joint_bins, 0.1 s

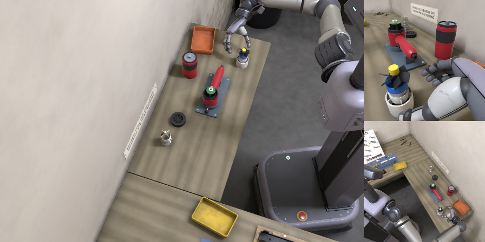R joints 131 117 48 90 -49 -78 -27, 325 -387 60, -17 72 -67, 97 24 1, 66, tips 13 0 105, 18 78 105, 3 79 106, -10 78 102. Torso joints 712. Camera 627 664 1480, -3 -47 -88, -99 11 -3

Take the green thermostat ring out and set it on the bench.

128 126 130 126 129 126 128 209 128 128 128 128 128 128 128 128 128 128 128 128 128
